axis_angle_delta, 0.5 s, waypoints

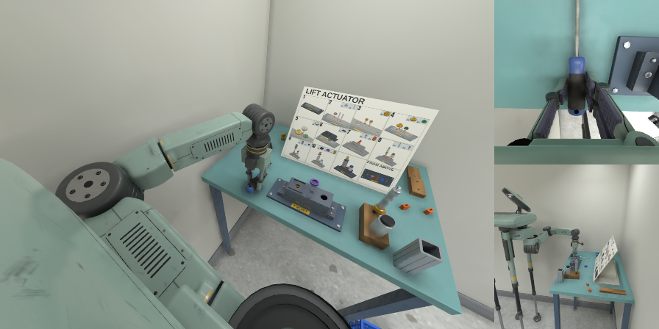R 583 238 29, 0 0 -100, 4 -100 0, 31. Base. Camera 226 45 486, 62 40 -68, 54 -84 0

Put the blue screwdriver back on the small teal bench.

position: 0.0 0.0 -0.8; rotation: -0.03 0.99 0.12 0.5; gripper: 0.0
base: 0.0 0.0 0.0
